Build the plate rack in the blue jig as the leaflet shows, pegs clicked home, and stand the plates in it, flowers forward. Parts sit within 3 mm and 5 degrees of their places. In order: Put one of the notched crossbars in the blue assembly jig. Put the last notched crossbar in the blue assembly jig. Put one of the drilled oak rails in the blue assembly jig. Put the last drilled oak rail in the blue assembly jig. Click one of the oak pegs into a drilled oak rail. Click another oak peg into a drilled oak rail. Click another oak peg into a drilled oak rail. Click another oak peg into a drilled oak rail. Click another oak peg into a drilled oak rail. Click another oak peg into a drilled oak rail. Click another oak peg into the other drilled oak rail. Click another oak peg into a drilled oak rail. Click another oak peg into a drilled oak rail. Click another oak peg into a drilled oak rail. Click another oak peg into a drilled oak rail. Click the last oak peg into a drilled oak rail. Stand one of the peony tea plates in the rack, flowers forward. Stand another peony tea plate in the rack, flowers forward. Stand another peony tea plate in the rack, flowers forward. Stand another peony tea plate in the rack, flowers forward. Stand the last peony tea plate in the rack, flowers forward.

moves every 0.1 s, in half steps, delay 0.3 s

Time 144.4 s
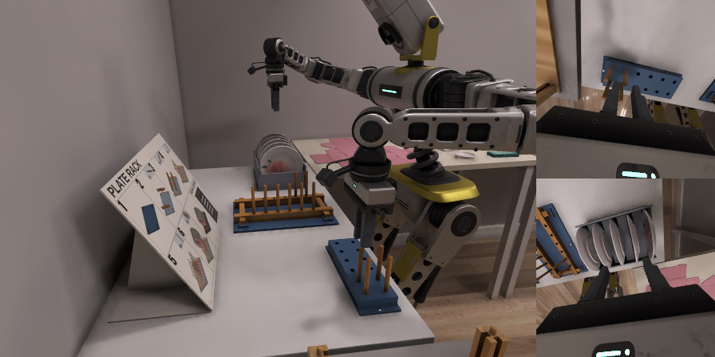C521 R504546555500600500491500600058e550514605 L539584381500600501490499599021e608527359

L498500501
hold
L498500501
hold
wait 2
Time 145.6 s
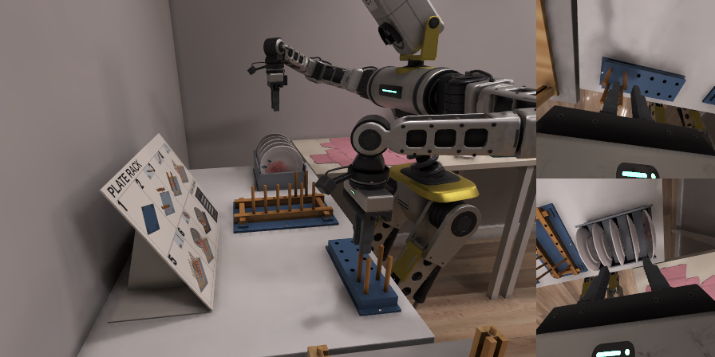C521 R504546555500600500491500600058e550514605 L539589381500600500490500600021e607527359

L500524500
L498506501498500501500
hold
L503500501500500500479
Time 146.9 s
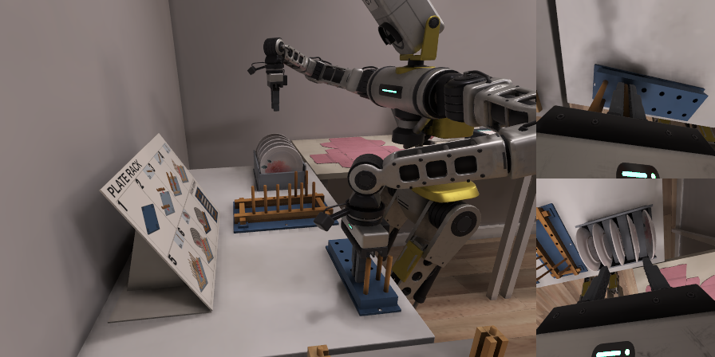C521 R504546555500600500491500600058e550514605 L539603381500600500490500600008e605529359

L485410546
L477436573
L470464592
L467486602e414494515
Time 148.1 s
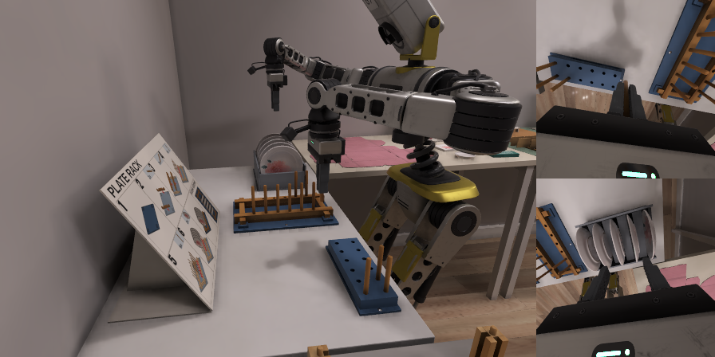C521 R504546555500600500491500600058e550514605 L525574424500600500490500600008e572526370

L466500604
L469502605
L468504603
L469520598
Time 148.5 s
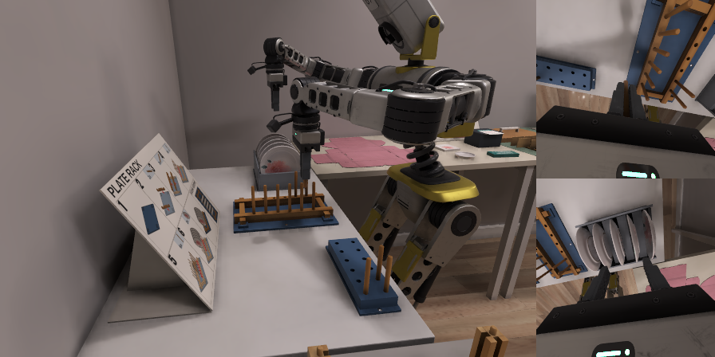C521 R504546555500600500491500600058e550514605 L518574447500600500490500600008e554525385

L473542588
L480570567
L488586539
L494576516
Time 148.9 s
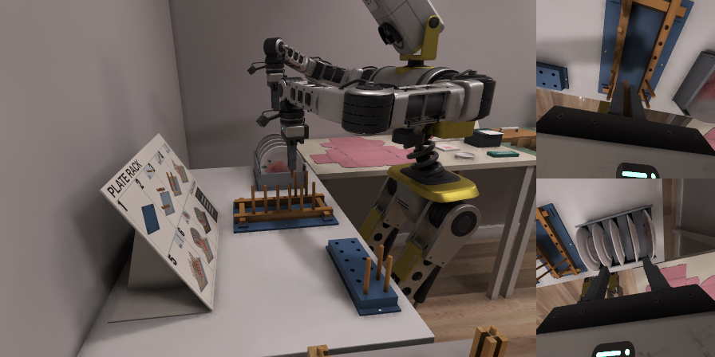C521 R504546555500600500491500600058e550514605 L512576469500600500490500600008e541526404

L498554504
L500528500
L502510499
hold
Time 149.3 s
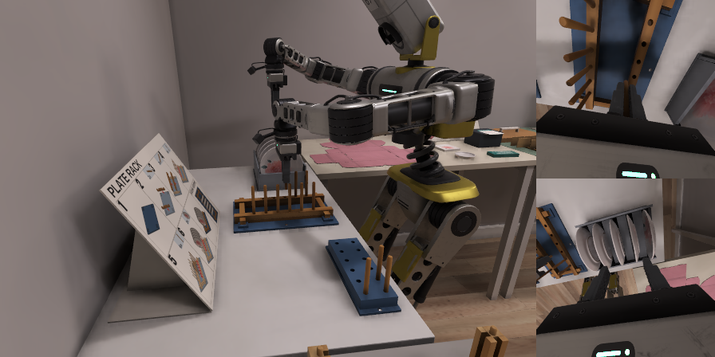C521 R504546555500600500491500600058e550514605 L509591479500600500490500600008e538533414

hold
hold
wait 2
L499500498
hold
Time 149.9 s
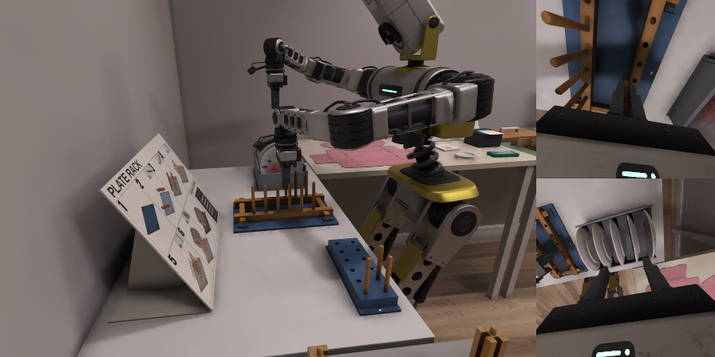C521 R504546555500600500491500600058e550514605 L509595479500600500490500600008e539535414

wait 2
L499502517
L497504531
L497508528
L499514513
L499518503
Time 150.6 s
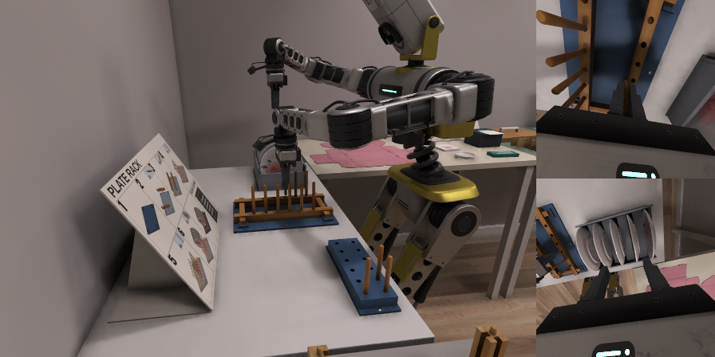C521 R504546555500600500491500600058e550514605 L508595481500600500490500600008e538535415

L501520502
L501522502
L500526500
L500528500
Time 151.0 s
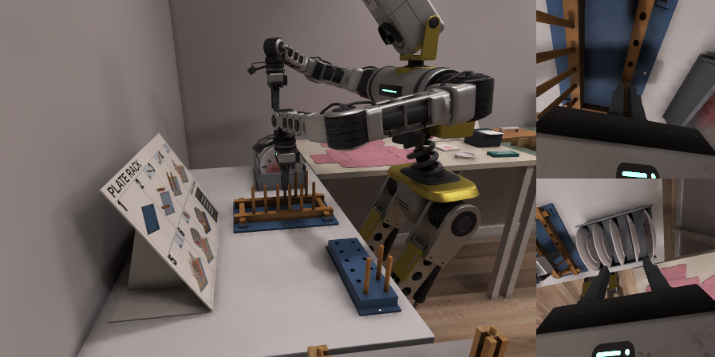C521 R504546555500600500491500600058e550514605 L508598484500600500490500600008e538537418

L500530500
L500528500
hold
hold
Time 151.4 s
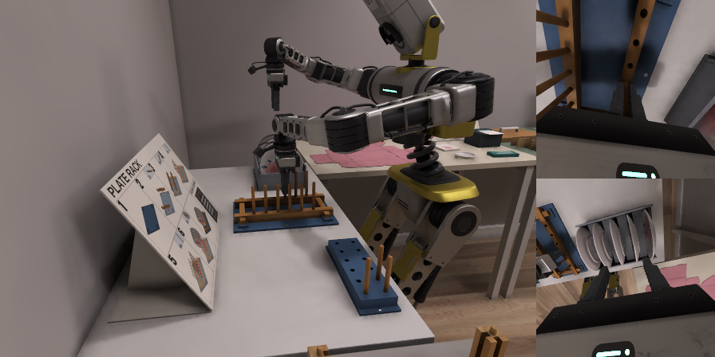C521 R504546555500600500491500600058e550514605 L508602484500600500490500600008e538539419

L500510500
L500502500500500500513
hold
L500500500
hold
L500494500
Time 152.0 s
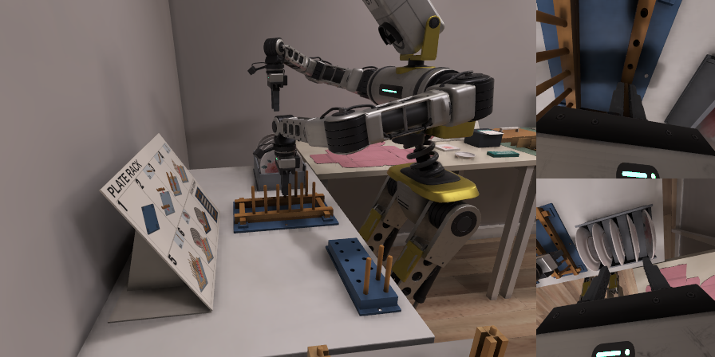C521 R504546555500600500491500600058e550515605 L508602484500600500490500600013e538539419

L500474500
L499448498
L499420498
L502404496
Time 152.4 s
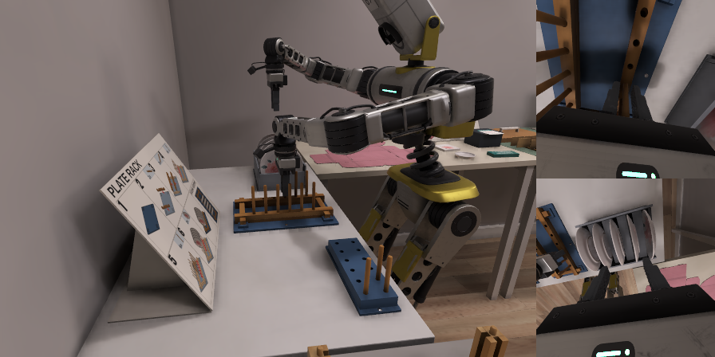C521 R504546555500600500491500600058e550514605 L508602484500600500490500600021e538539419

L510408476
L520426451
L528458423
L537486408
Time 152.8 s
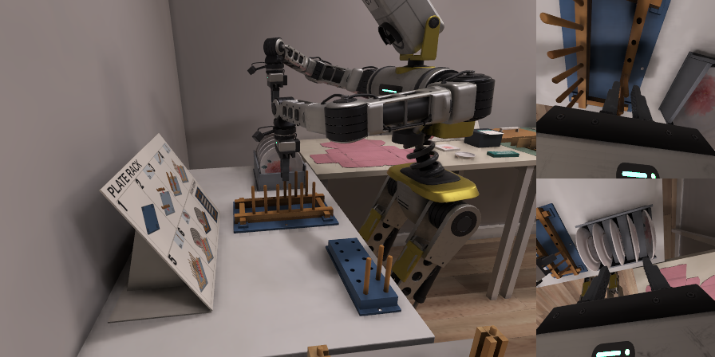C521 R504546555500600500491500600058e550514605 L508587484499600500490500600021e537531417

L541500400
L541500400
L540500401
L540502401
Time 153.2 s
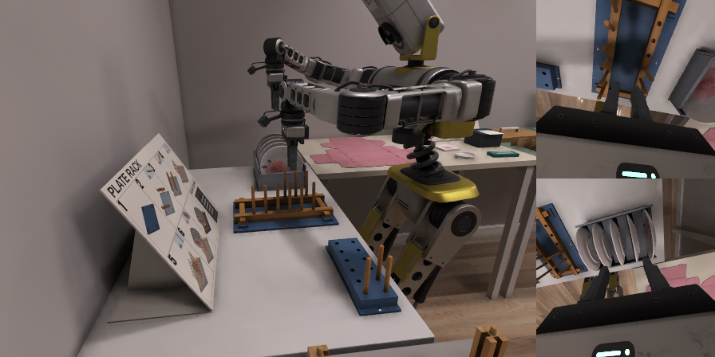C521 R504546555500600500491500600058e550514605 L514576469499600500490500600021e542526402

L540502401
L540500401
L540500401e588492434
L540500401
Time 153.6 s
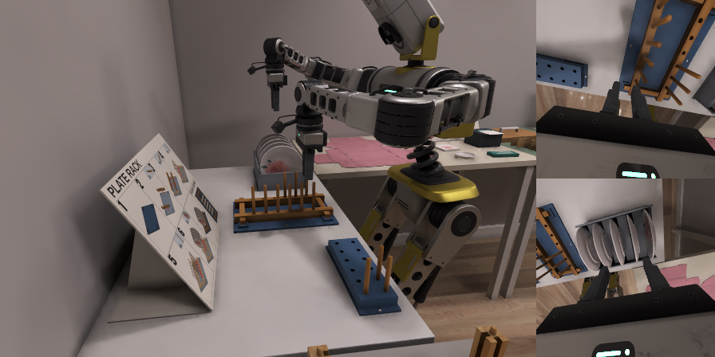C521 R504546555500600500491500600058e550514605 L523576448499600500490500600021e555527383

L540500401
L540500401
L540500401499500498500
L540500401
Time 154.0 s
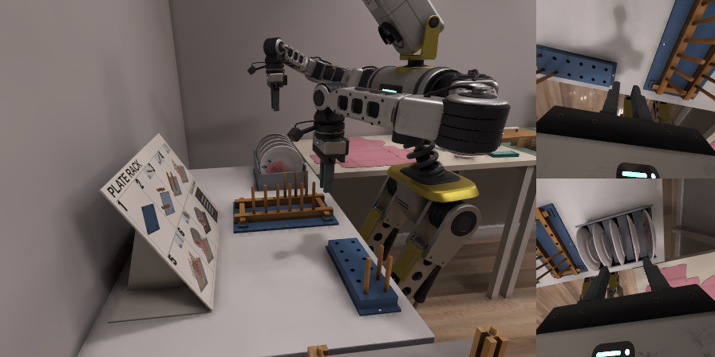C521 R504546555500600500491500600058e550514605 L531576426499600500490500600021e574526368

L539502399
L540502401
L537512405
L534522417
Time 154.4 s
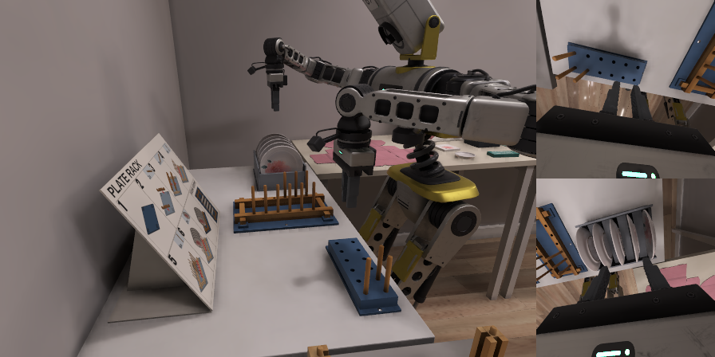C521 R504546555500600500491500600058e550514605 L540576405500600500491500600021e597526360

L520532448
L509536477
L501524494
hold
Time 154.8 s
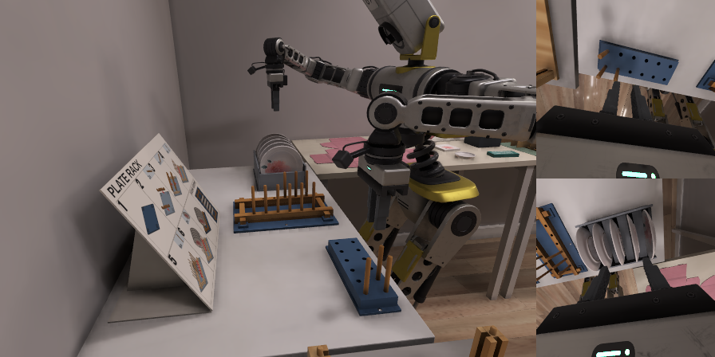C521 R504546555500600500491500600058e550514605 L548579385500600500490500600021e615525359

hold
L500500500
hold
L500514500
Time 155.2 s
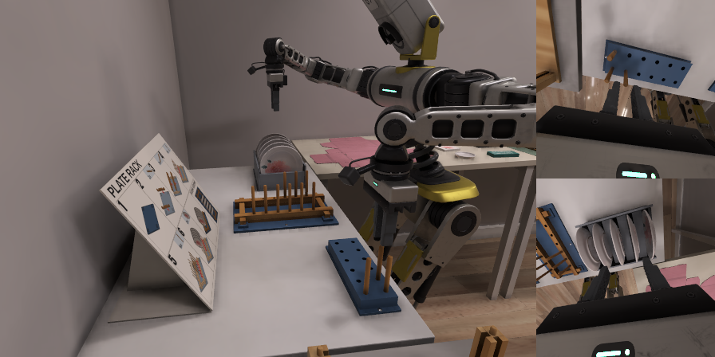C521 R504546555500600500491500600058e550514605 L549584382500600500490500600021e617525360

L501538502
L500564500
L500584500
L500582500
L501562502
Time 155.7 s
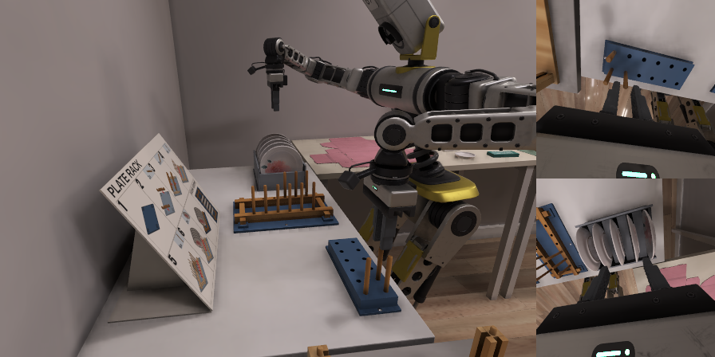C521 R504546555500600500491500600058e550514605 L549587382500600500490500600021e617525360

L500536500
L500514500
hold
hold
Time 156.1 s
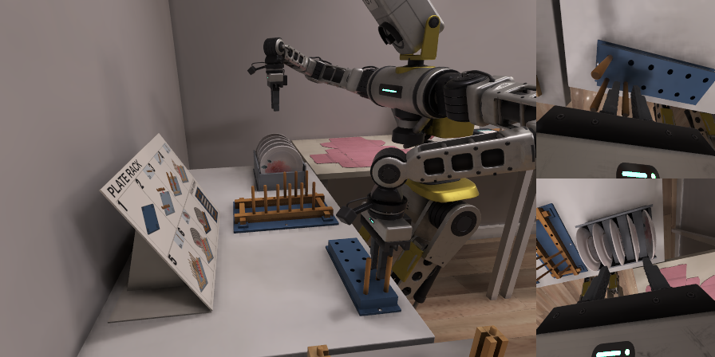C521 R504546555500600500491500600058e550514605 L549603382500600500490500600021e614528359

L500500500500500500479
hold
hold
hold
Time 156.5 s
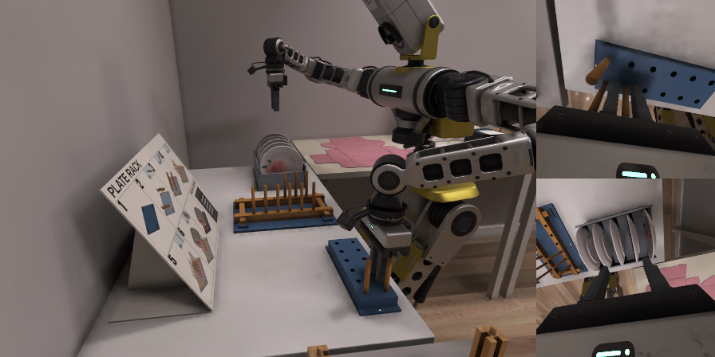C521 R504546555500600500491500600058e550514605 L549605382500600500490500600021e614528359

L498484501
L498456501
L498426501
L499404503
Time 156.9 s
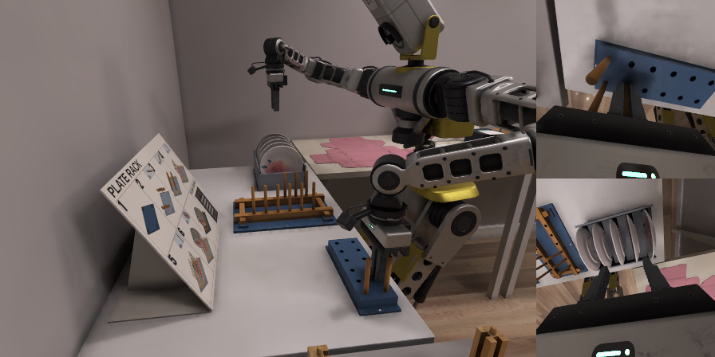C521 R504546555500600500491500600058e550514605 L549605382500600500490500600008e614528359

L494398516
L481402539
Re499500498 L466424564e438496498
L456456585e411498500
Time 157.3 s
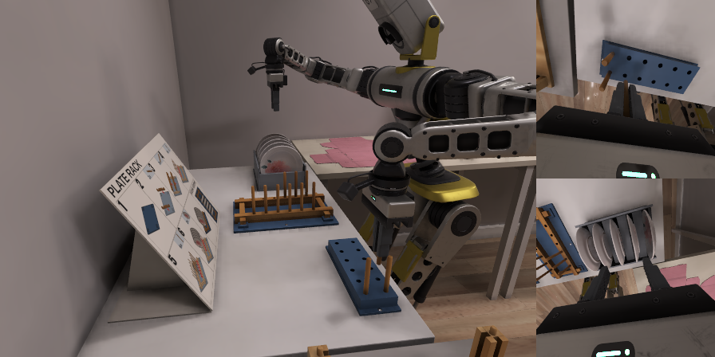C521 R504546555500600500491500600058e550514605 L549588383500600500490500600008e617526359

L451482596e396498507
L449496599e390500516
L447500601
L448500602
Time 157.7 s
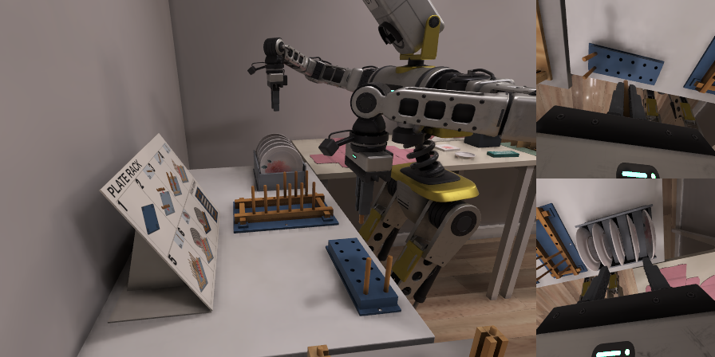C521 R504546555500600500491500600058e550514605 L541575397500600499490501600008e605525359

L448500602
L448500602
L447500601
L447500601
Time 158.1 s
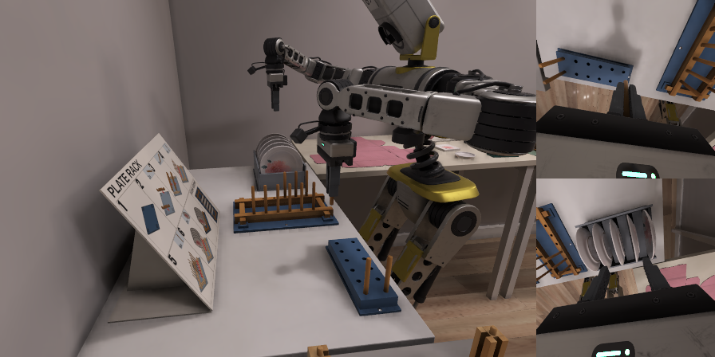C521 R504546555500600500491500600058e550515605 L530574419500600499490501600008e581525365

L448500602e415496578
L448500602e425494582
L447500601e433494586
L449502599
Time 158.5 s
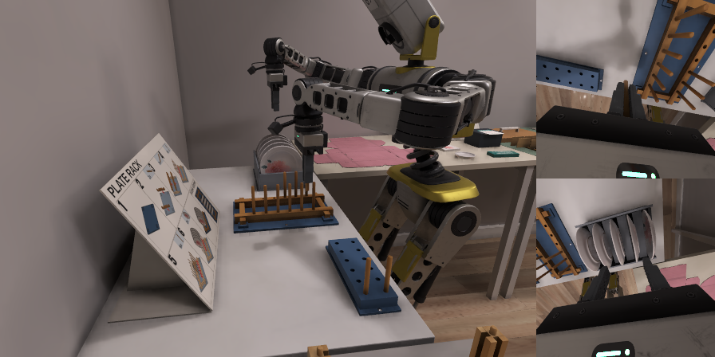C521 R504546555500600500491500600058e550515605 L519574441501600499490501600008e559526379

L450510598
L451526596
L459554578
L472582552
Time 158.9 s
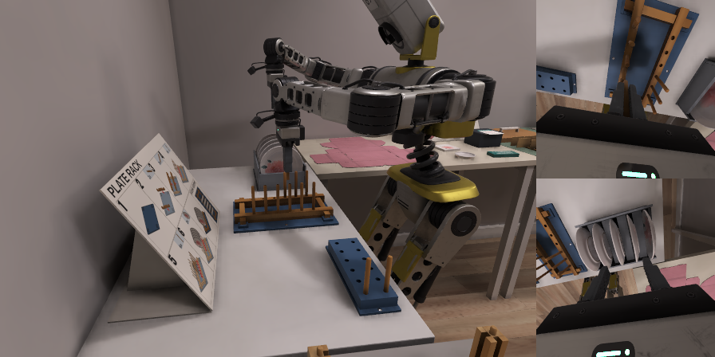C521 R504546555500600500491500600058e550515605 L508575463501600499490501600008e544525398

L485586527
L494570509
L498544501
hold
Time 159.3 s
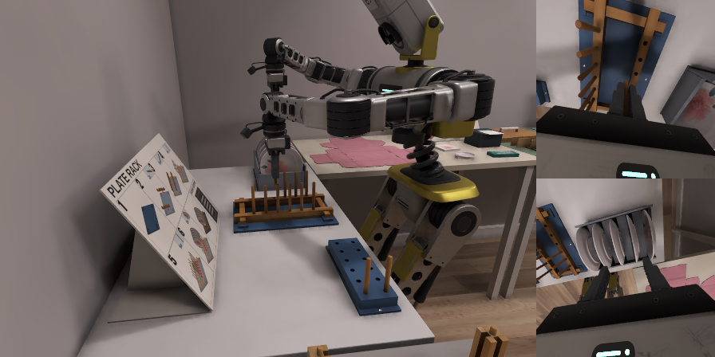C521 R504546555500600500491500600058e550515605 L500588477501600499490501600008e538530415

L500504500
hold
hold
L498500516
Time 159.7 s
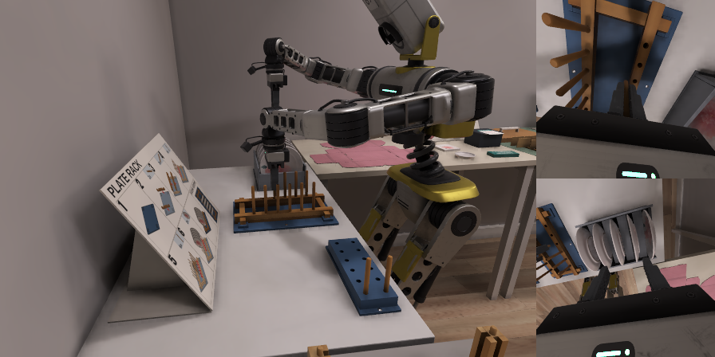C521 R504546555500600500491500600058e550515605 L500595478500600500490500600008e538535417

L498502530
L499508527
L500514514
L501518504
L500520500
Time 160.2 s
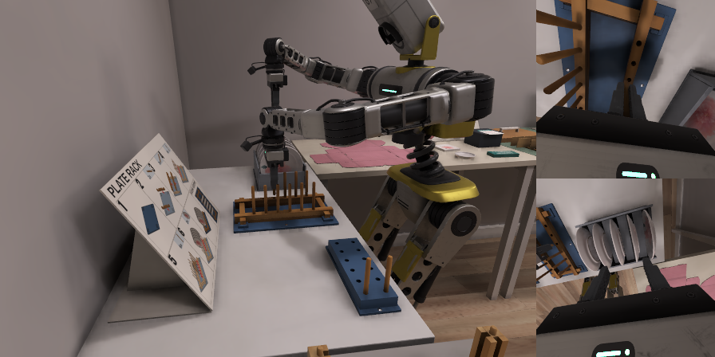C521 R504546555500600500491500600058e550515605 L500596482500600500490500600008e537535420

L500522500
L500526500
L500528500
L500530500
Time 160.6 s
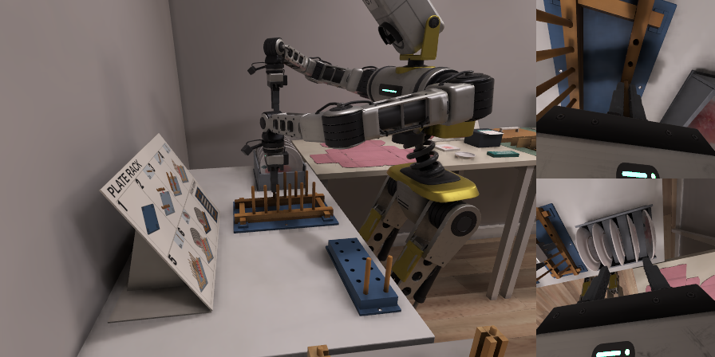C521 R504546555500600500491500600058e550515605 L500600483500600500490500600008e537537422

L500528500
L500522500
hold
hold
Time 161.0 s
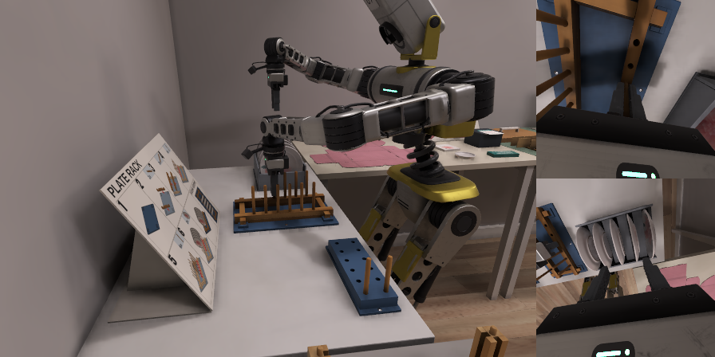C521 R504546555500600500491500600058e550514605 L500602483500600500490500600008e537539423

L500510500
L500502500502500499513
hold
L500500500
hold
L500494500
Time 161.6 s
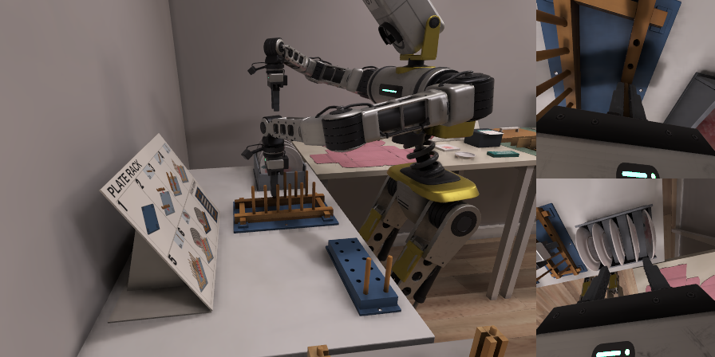C521 R504546555500600500491500600058e550515605 L500602483500600500490500600013e537539422

L500474500
L500448500
L500420500
L501404497
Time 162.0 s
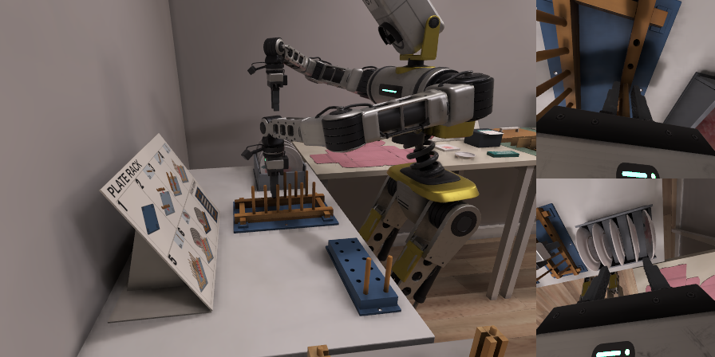C521 R504546555500600500491500600058e550515605 L500602483500600500490500600021e537539422

L506408484
L513426462
L523458434
L532484411
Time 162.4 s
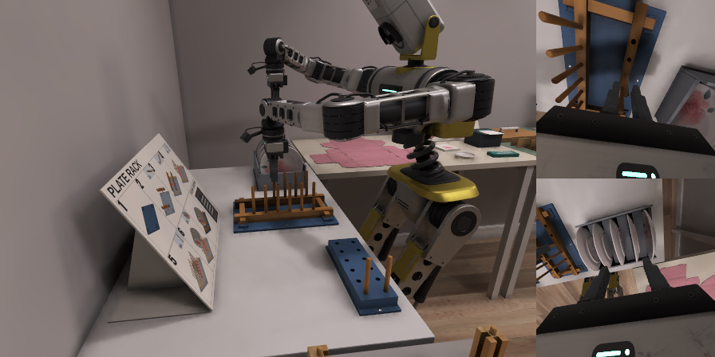C521 R504546555500600500491500600058e550515605 L500589483500600501490499600021e536531421

L539500399
L537502398
L537502401
L537500401
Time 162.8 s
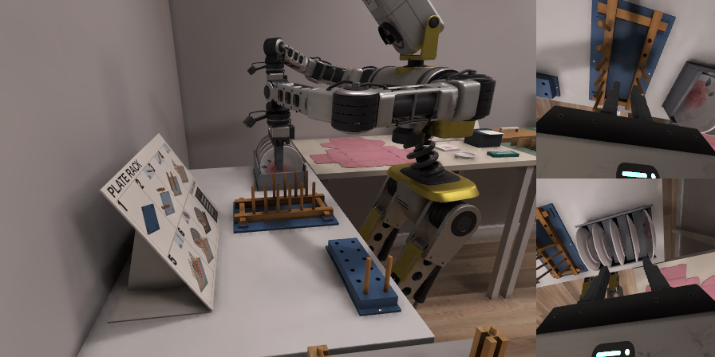C521 R504546555500600500491500600058e550515605 L504576470500600500490500600021e540526407

L537500398
L537500398
L537502401
L537502401
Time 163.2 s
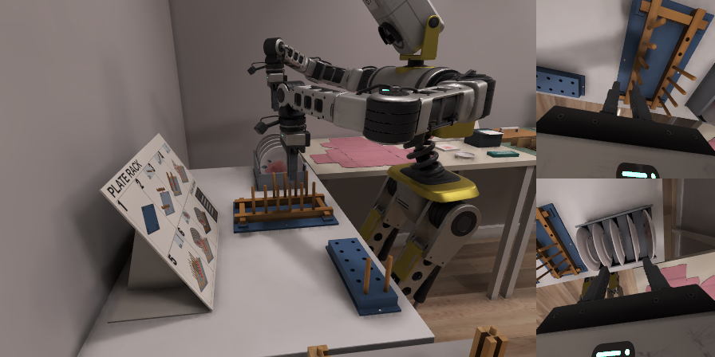C521 R504546555500600500491500600058e550515605 L512576448500600501490499600021e551527387

L537500401
L536500399
L536500399
L537500401
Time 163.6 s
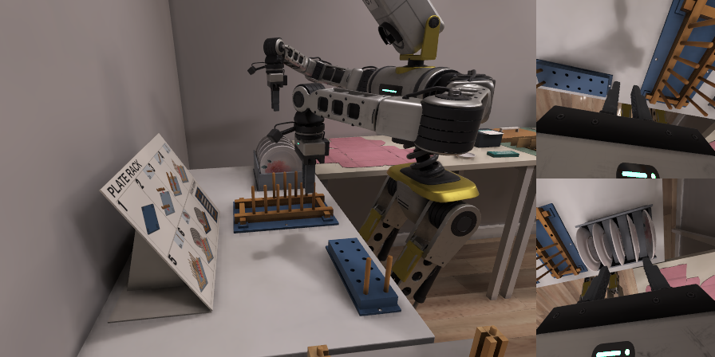C521 R504546555500600500491500600058e550515605 L520577427500600501490499600021e568527372

L537500401
L537500401
L536500399
L537502401
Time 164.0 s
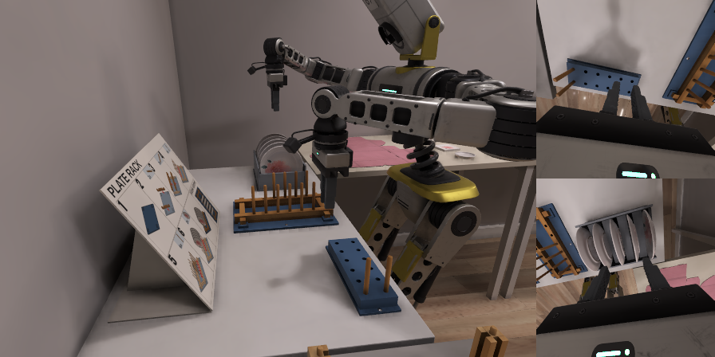C521 R504546555500600500491500600058e550515605 L528576405500600501490499600021e587527363

L534510407
L529522421
L516534453
L506536484
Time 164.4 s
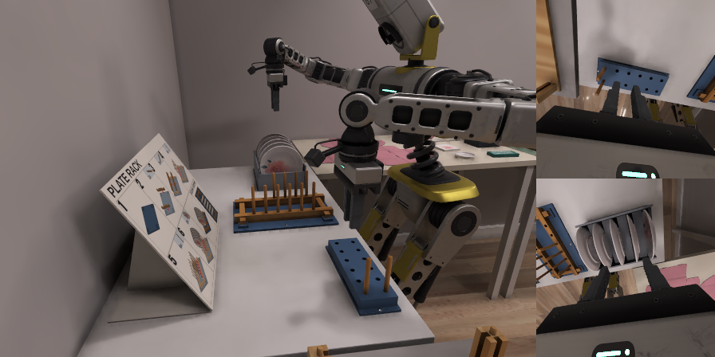C521 R504546555500600500491500600058e550515605 L536577383500600501490499600021e604526359

L501524497
hold
hold
L499500503
